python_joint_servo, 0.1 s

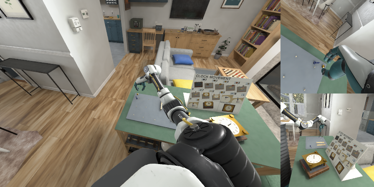R joints 33 33 76 57 -86 -46, 548 -396 132, 0 0 -100, 74 67 0, 24, tips 15 27 124, 24 67 125, 6 67 125, -10 40 66, -21 39 60. Torso joints 444. Base. Head -35 46. Camera 64 -50 698, 56 -40 -72, -58 -81 0
arm.servo_j([0.577, 0.583, 1.333, 0.997, -1.499, -0.799])
arm.gripper.move(0.024)
arm.move_thumb(0.015, 0.027, 0.124)
arm.move_index(0.024, 0.067, 0.125)
arm.move_middle(0.006, 0.067, 0.125)
arm.move_ring(-0.010, 0.040, 0.066)
arm.move_little(-0.021, 0.039, 0.060)
torso.move(0.444)
base.move(0.000, 0.000, 0.000)
head.move(-0.619, 0.800)

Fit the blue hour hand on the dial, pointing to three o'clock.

arm.servo_j([0.567, 0.594, 1.344, 1.010, -1.494, -0.795])
base.move(0.010, 0.005, 0.032)
